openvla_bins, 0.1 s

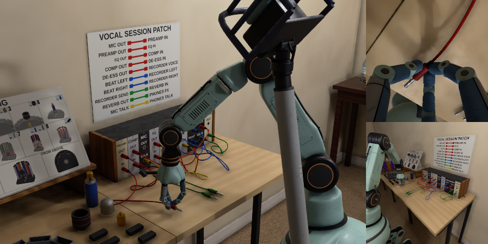R -40 273 1459, 0 94 33, 49 -29 82, 7, tips 0 -15 146, 8 7 144, -4 7 143. Base. Camera 782, 0 -94 -33

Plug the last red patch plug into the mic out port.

128 118 128 128 107 119 12 128 128 128 128 128 128 128 128 128 128 128 128
